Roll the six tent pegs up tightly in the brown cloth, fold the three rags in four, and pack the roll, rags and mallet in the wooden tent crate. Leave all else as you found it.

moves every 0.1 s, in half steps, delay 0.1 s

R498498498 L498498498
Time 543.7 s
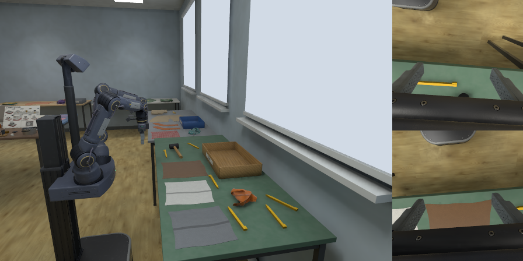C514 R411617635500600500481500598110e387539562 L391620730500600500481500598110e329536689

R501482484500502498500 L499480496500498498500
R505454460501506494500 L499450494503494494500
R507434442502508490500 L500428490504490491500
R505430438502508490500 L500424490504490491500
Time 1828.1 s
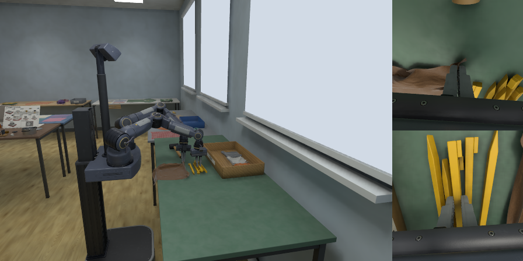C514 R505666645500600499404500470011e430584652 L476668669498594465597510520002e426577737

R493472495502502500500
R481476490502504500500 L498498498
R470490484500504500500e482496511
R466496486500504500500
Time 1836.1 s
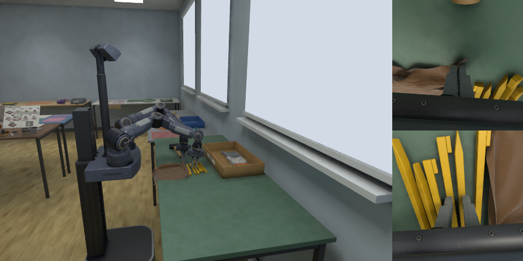C514 R497667643486599497404486476016e431583651 L476668669498594465597510520002e426577737

R490502490
R490502490
R489502492
hold
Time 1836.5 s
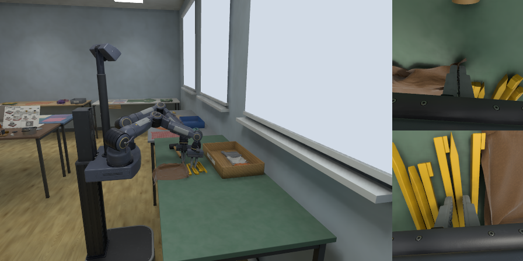C514 R495667642486599497404486476016e430582652 L476668669498594465597510520002e426578737

hold
hold
R498494498
R499484496500500500494
R505476493
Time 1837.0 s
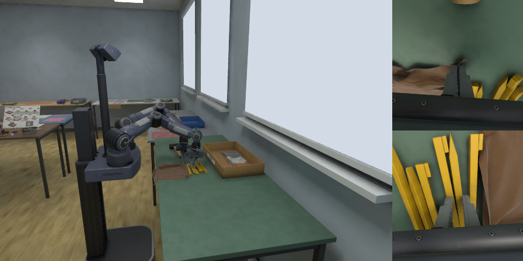C514 R494667641486599497404486476016e429582652 L476668669498594465597510520002e426578737

R508474491
R505482493
hold
hold
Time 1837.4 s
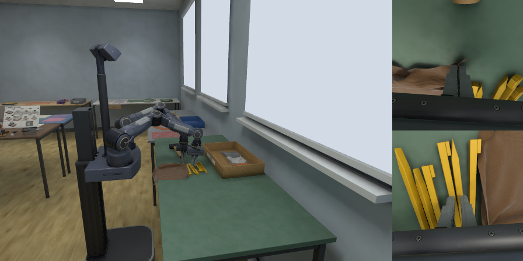C514 R496663640486599497404486476010e430580651 L476668669498594465597510520002e426577737

hold
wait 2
R515494484500500498503
R530488471501500496497
R537486462503498494500
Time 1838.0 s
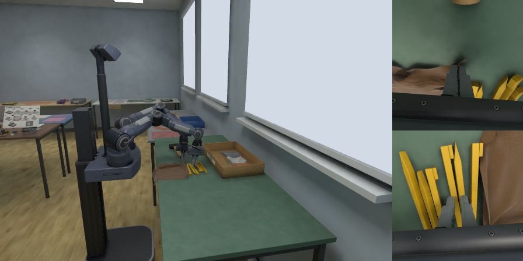C514 R498662638487599497404486476011e431580651 L476668669498594465597510520002e426577737

R537486464503498494487
R537486466501498494500
R535488466501498494500
R535494466501498492500
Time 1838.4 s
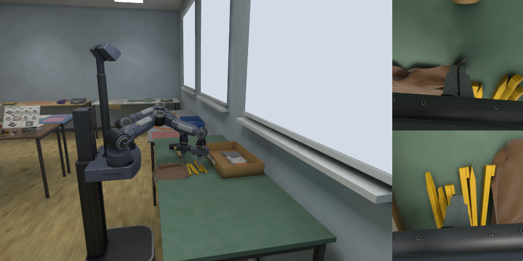C514 R506659631491600498404491474000e437578646 L476668669498594465597510520002e426577737

R536500468501498492500
R538506468501498492500
R540510471503498492500
R538512470503498492500
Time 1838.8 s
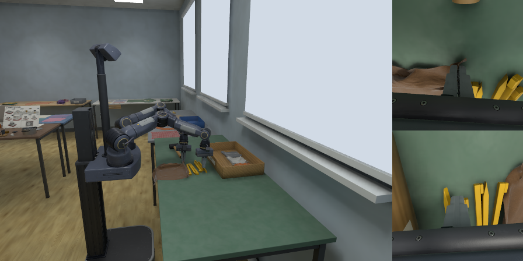C514 R514660625496600499404496473000e442579642 L476668669498594465597510520002e426577737

R536512472501498494500
R522508480
R508502491500500498500
hold
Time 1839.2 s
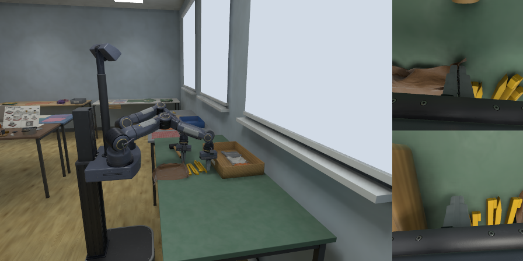C514 R521662620499600500404499472000e448581637 L476668669498594465597510520002e426577737

hold
hold
hold
R498508500
R498518500
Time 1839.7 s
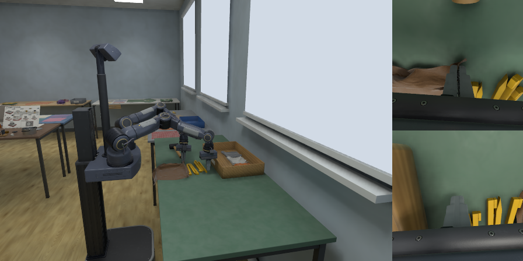C514 R521662620499600500404499472000e447581637 L476668669498594465597510520002e426577737

R498524502
R498522502
R498522500500500498500
R498520500
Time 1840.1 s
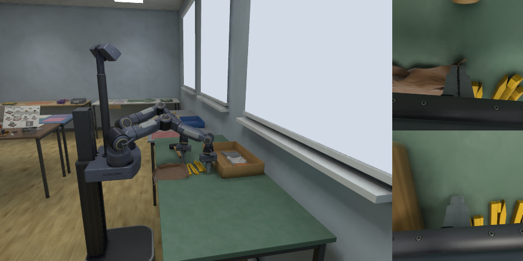C514 R521667621500600500404500472000e448584637 L476668669498594465597510520002e426577737

R498512500
R498504500
hold
hold
R497498504
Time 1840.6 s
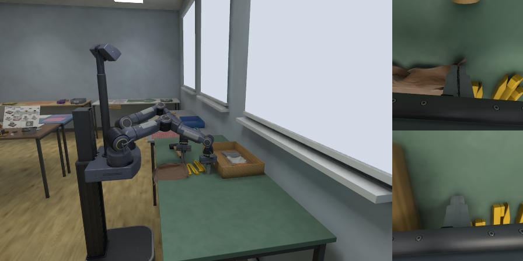C514 R521670621500600500404500472000e448585637 L476668669498594465597510520002e426577737

R495498507
R494498511
R494500511
R494498511
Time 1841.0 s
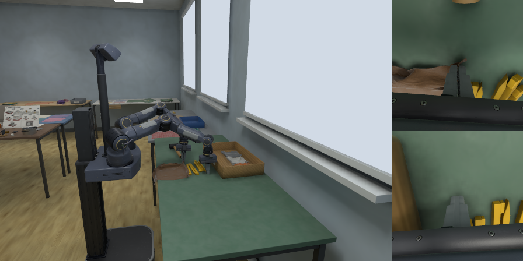C514 R520670623500600500404500472000e447585638 L476668669498594465597510520002e426577737

R494498511
R494498511
R494500511
R496498511
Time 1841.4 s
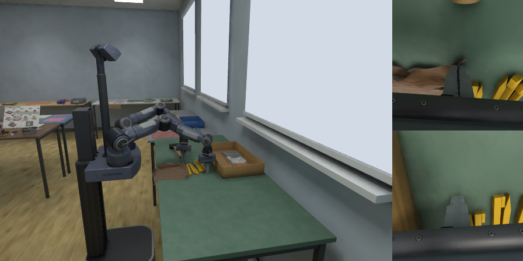C514 R519670626500600500404500472000e446585639 L476668669498594465597510520002e426577737

R496498509
R494498509
R494498509
R497498506
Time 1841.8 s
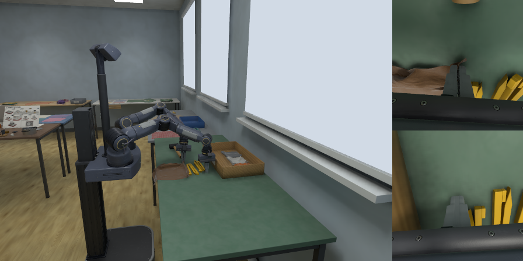C514 R519670628500600500404500472000e445585640 L476668669498594465597510520002e426577737

R498498502
hold
hold
R499482496500500500510
R497468493500500500512
